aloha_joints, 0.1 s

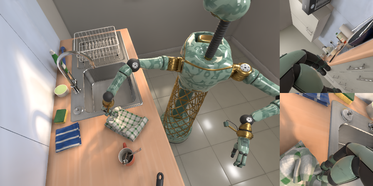R joints 129 60 8 59 117 61 -99, 359 -508 960, 5 38 -93, -14 -91 -38, 0, tips 12 32 105, 18 42 105, 6 44 105. L joints 81 63 78 121 -3 50 -83, 494 178 1011, 57 -10 -82, -82 7 -57, 40, tips 13 -13 105, 18 -66 105, 4 -66 105. Torso joints 745. Camera 691 -212 1771, -54 -16 -83, -22 98 -4
[1.418, 1.108, 1.362, 2.109, -0.053, 0.873, -1.442, 0.50, 0.013, -0.013, 0.105, 0.018, -0.066, 0.105, 0.004, -0.066, 0.105, 2.258, 1.051, 0.142, 1.034, 2.048, 1.070, -1.731, 0.00, 0.012, 0.032, 0.105, 0.018, 0.042, 0.105, 0.006, 0.044, 0.105, 0.745]

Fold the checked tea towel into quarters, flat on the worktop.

[1.418, 1.108, 1.362, 2.109, -0.053, 0.873, -1.442, 0.50, 0.013, -0.013, 0.105, 0.018, -0.066, 0.105, 0.004, -0.066, 0.105, 2.229, 1.057, 0.151, 1.027, 2.050, 1.049, -1.733, 0.00, 0.017, 0.065, 0.087, 0.015, 0.020, 0.093, 0.004, 0.035, 0.100, 0.745]
